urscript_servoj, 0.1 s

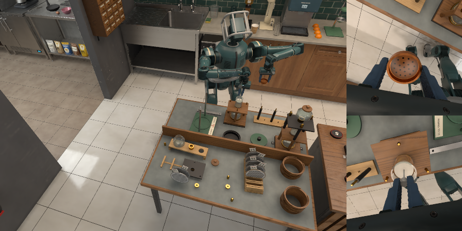R joints 103 23 -90 101 103 -93 106, 414 -42 292, 0 -1 -100, -46 -89 1, 12. L joints 118 58 -98 133 -70 91 -121, 313 199 302, 1 0 -100, -26 -97 0, 59. Torso joints 399. Base. Camera 1648 -740 1480, -68 8 -73, 17 98 -5
servoj([1.8016, 0.3979, -1.5696, 1.7629, 1.7974, -1.6250, 1.8433]) # right
rq_move(227) # right
servoj([2.0524, 1.0164, -1.7126, 2.3263, -1.2150, 1.5928, -2.1100]) # left
rq_move(118) # left
set_torso([0.399])
set_base([0.000, 0.000, 0.0000])

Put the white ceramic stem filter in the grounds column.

servoj([1.7813, 0.4016, -1.6132, 1.7809, 1.7681, -1.5756, 1.8480]) # right
rq_move(255) # right
servoj([2.0536, 1.0156, -1.7115, 2.3252, -1.2130, 1.5941, -2.1100]) # left
rq_move(140) # left
set_base([0.000, 0.000, -0.0002])
